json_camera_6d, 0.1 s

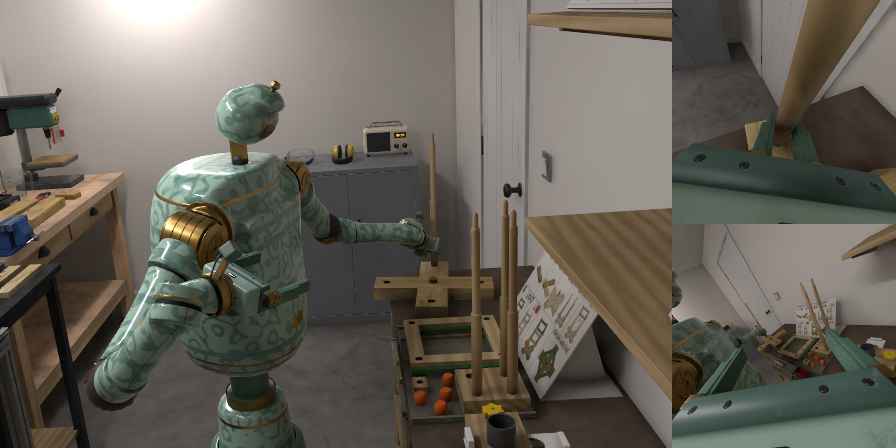R -100 82 1189, 65 -20 73, 74 37 -56, 110. L 337 91 2370, 50 30 81, 82 13 -56, 23. Base. Camera 911, -7 -95 -30
{"right": {"position": [-0.100, 0.082, 1.189], "rotation": [0.154, -0.909, -0.388, 0.740, 0.366, -0.564], "gripper": 0.110}, "left": {"position": [0.337, 0.091, 2.370], "rotation": [0.272, -0.945, 0.182, 0.821, 0.129, -0.556], "gripper": 0.023}, "base": [0.000, 0.000, 0.000]}

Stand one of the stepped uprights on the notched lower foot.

{"right": {"position": [-0.100, 0.082, 1.188], "rotation": [0.154, -0.909, -0.389, 0.740, 0.366, -0.564], "gripper": 0.110}, "left": {"position": [0.338, 0.106, 2.375], "rotation": [0.271, -0.945, 0.182, 0.821, 0.129, -0.557], "gripper": 0.000}, "base": [0.000, 0.000, 0.000]}
